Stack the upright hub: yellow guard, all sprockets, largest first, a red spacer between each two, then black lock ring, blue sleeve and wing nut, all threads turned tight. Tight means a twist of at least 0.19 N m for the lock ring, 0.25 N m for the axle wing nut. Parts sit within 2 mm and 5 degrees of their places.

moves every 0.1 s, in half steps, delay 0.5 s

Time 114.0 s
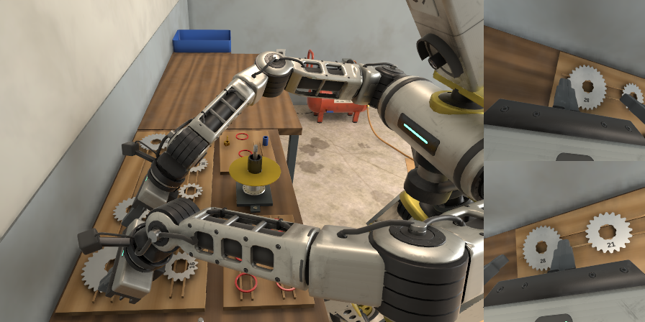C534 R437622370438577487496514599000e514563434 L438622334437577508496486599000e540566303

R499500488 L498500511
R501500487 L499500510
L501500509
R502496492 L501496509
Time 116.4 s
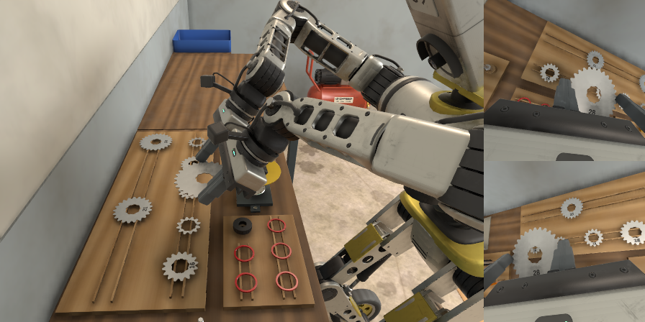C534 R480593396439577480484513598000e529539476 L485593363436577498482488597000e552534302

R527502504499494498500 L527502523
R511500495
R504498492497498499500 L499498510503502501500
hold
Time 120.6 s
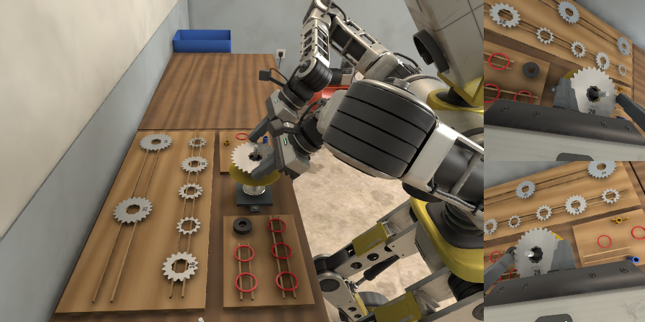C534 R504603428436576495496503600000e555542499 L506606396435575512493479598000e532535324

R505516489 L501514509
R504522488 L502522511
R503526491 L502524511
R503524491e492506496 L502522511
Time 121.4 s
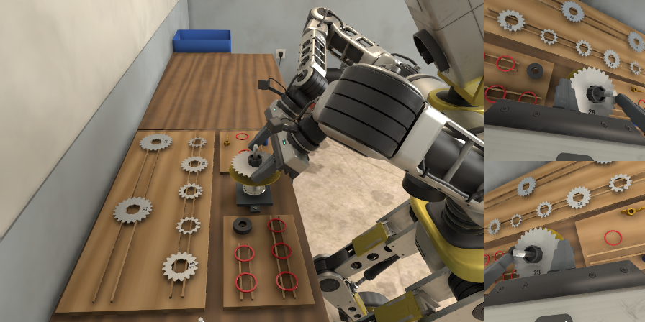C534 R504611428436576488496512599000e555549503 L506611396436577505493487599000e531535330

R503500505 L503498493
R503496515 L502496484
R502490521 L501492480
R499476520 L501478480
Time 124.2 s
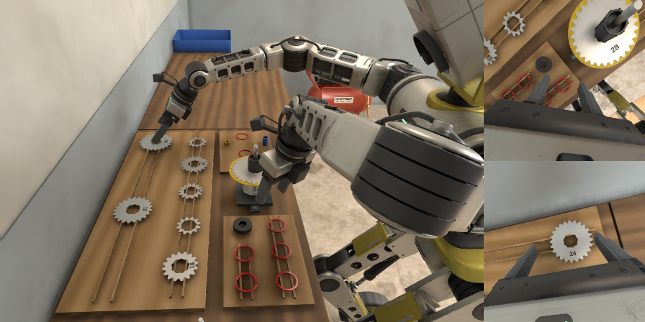C534 R434619467440580495494502600109e536564487 L515612384483598514582506557055e535540307

L508514494489528491500
L507510496490522492500
L505508497494514494500
L502504499498508497500
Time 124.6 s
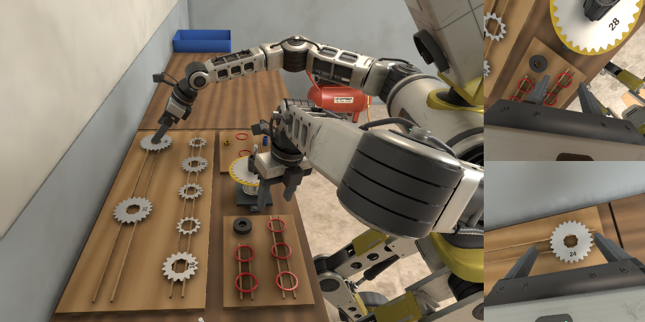C534 R434619467440580495494502600109e536564487 L517615383492599508592504538055e532542309

hold
hold
hold
hold
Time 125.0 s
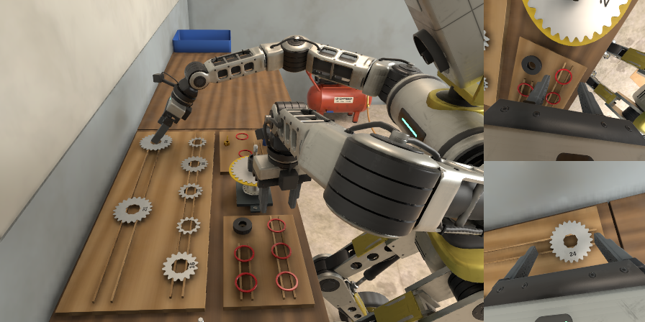C534 R434619467440580495494502600109e536564487 L518618382500600502598500521055e530545312

hold
L501524494498498501500
L501548490
L500554493497498499500e491516508
L499546496
R501500502 L501528497
L502512499
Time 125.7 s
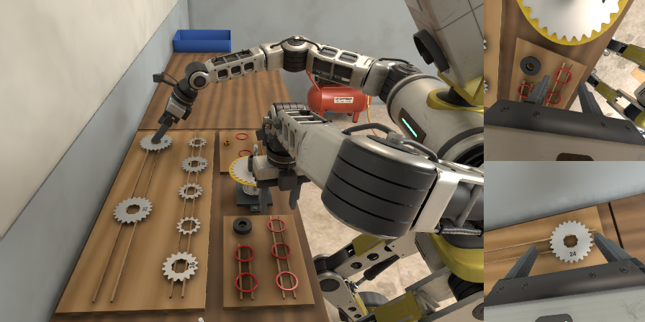C534 R434619467440580495494502600109e536564487 L518620381499600501598500521055e530546312

hold
hold
L500500500500500500476
hold
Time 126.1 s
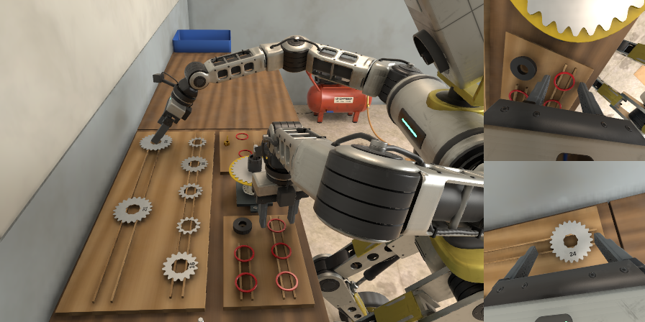C534 R434619467440580495494502600109e536564487 L518629380500600500598500522055e528549313

hold
hold
L500496500
L500476500
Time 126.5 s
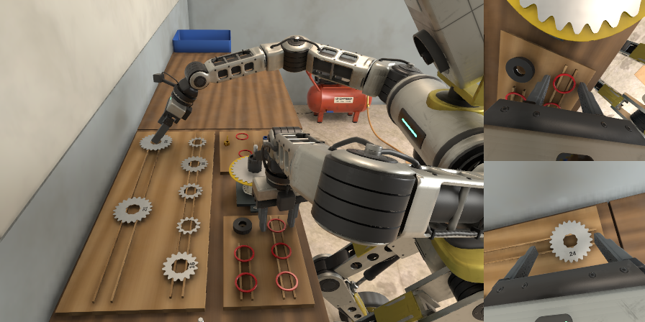C534 R434619467440580495494502600109e537564487 L518630380500600500598500522054e528550313

L498450501
L495424511
L492408520
L490402531e512456525
L486404543e510456539
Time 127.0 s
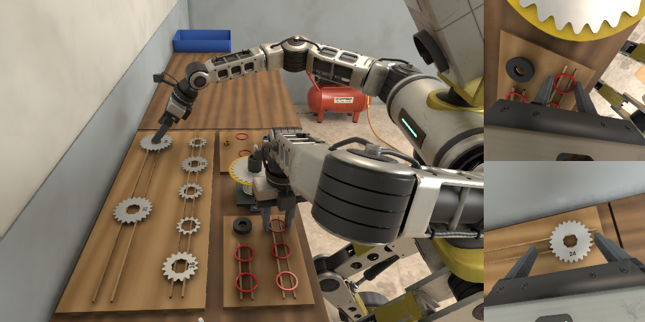C534 R434619467440580495494502600109e537564487 L519629380500600500598500522041e528549313

L480414557e502466557
L474430568e496476570
L469460583e492490585
L466488590
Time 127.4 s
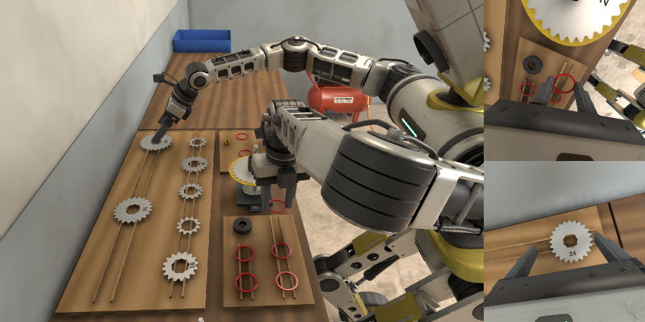C534 R434619467440580495494502600109e537564487 L517611383500600500598500522041e531541315

L470504578
L477506556
L488506529
hold
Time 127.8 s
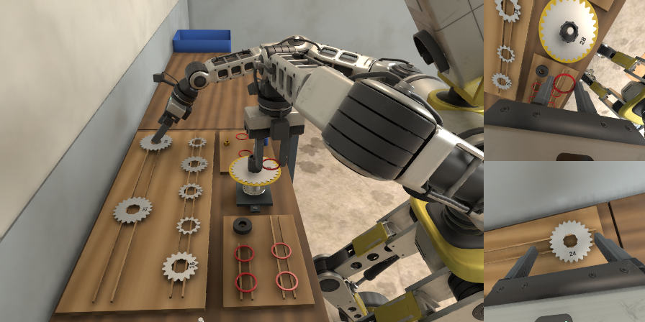C534 R434619467440580495494502600109e536564487 L511593399500600500598500522041e531535330

hold
hold
hold
hold
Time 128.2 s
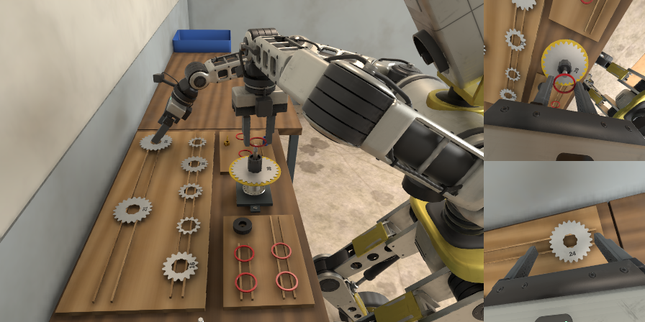C534 R434619467440580495494502600109e537564487 L507594412500600500598500521041e529538344

hold
L500522500501500494500
L500542500502500489500
L497548499503500486500e487528499
L497540499504500488500
L500526500502500489500
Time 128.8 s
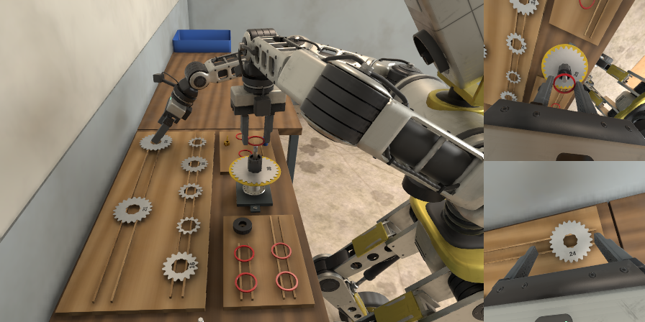C534 R434619467440580495494502600109e537564487 L507594412500600500598500522041e529538343

L500514500502500492500
L503504501
L507502500
L506502501498500508500
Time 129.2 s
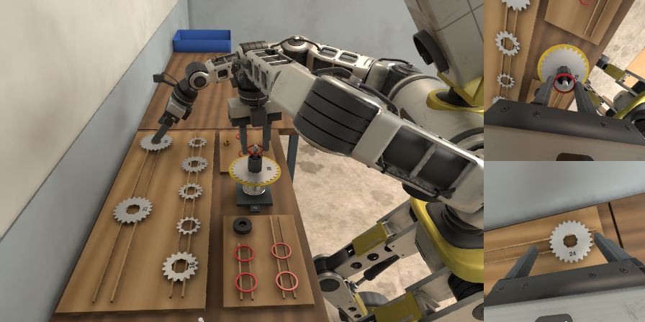C534 R434619467440580495494502600109e536564487 L506603412509600502597491521041e526544343

L503504501497500514500
L503506501497500517500
L500506500496500515500
L500506500
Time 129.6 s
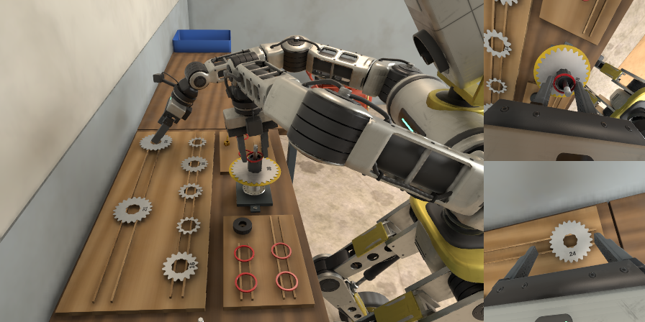C534 R434619467440580495494502600109e537564487 L507605412512599503597487521041e526546343

L499510498499500503500
L499518498
L500524500
L500526500
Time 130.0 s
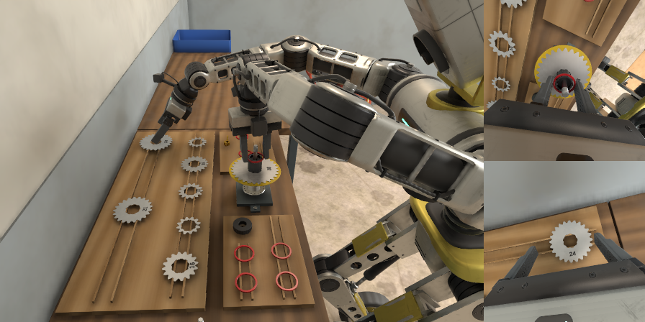C534 R434619467440580495494502600109e536564487 L507606412500600500598500522041e527543343

L500524500e498506504
L500516500e499502503
Le501498502
hold
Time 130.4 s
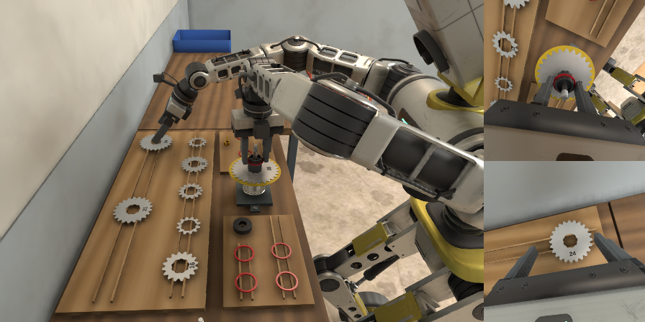C534 R434619467440580495494502600109e537564487 L507610412499600500598501522041e526545343

hold
R487516506503502501500 L500500500500500500514
R475532512
R475542509503502501500
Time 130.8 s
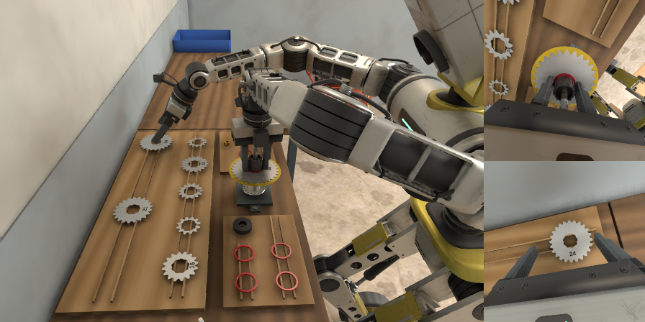C534 R434619467440580495494502600109e537564487 L507613412499600500598501522041e526545344

R483538507 L500496500
R492524503 L500478500
R498510501501500502479 L500454500
L501426497
